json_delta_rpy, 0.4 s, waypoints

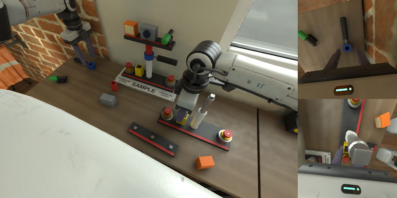R 418 45 61, 0 0 -100, -100 -4 0, 33. L 511 594 57, 0 0 -100, 100 1 0, 59. Base. Head 28 54. Camera 134 34 514, 52 28 -81, 47 -88 0

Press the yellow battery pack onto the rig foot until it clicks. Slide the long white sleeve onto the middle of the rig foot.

{"right": {"position": {"x": -0.3, "y": -0.2, "z": -21.8}, "rotation": {"roll": 0.2, "pitch": -0.2, "yaw": 0.7}, "grip": 0.00}, "left": {"position": {"x": -0.2, "y": -0.1, "z": -0.5}, "rotation": {"roll": 0.1, "pitch": 0.0, "yaw": -0.2}}}
